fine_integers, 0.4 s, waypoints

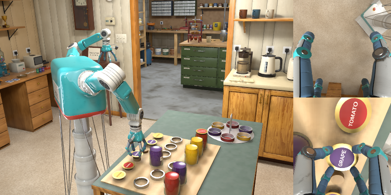R 173 -481 898, 0 0 -100, -6 100 0, 51, tips 0 -32 122, 33 0 122, 0 33 122, -33 0 123. L 345 439 1205, 0 0 -100, 0 -100 0, 126, tips 0 73 123, 73 0 123, 0 -73 123, -73 0 123. Base. Camera -334 -1674 1645, 41 85 -33, 90 -44 -3
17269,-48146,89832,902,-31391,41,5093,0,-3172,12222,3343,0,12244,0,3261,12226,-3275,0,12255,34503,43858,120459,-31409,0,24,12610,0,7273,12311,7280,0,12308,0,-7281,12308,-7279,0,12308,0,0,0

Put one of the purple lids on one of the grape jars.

17964,-48901,99184,6451,-30765,99,3619,0,-2755,12143,2503,0,12066,0,2497,12064,-2385,0,12034,34463,43906,120447,-31417,-1,11,12610,0,7273,12311,7281,0,12308,0,-7281,12308,-7279,0,12308,-1,0,4
